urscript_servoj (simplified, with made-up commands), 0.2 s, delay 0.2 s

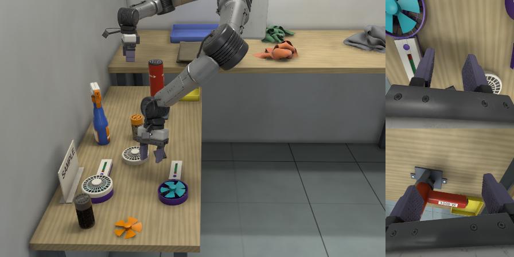R joints 71 12 -82 91 70 -87 -125, 504 51 242, 6 11 -99, 39 -92 -7, 94. L joints -22 88 -24 105 49 -53 -66, 294 606 90, 7 32 -94, 97 -22 -1, 46. Torso joints 448. Base. Camera 33 1632 830, 10 -85 -51, -99 -11 -1
right: servoj([1.2453, 0.2012, -1.4393, 1.5879, 1.2183, -1.5218, -2.1804])
right: rq_move(0)
left: servoj([-0.3821, 1.5369, -0.4180, 1.8292, 0.8556, -0.9189, -1.1473])
left: rq_move(131)
set_torso([0.448])
set_base([0.000, 0.000, 0.0000])

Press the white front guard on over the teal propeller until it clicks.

left: servoj([-0.0997, 1.2567, -0.4311, 1.8657, 0.7208, -1.2025, -1.4568])
set_base([0.000, 0.000, -0.0002])
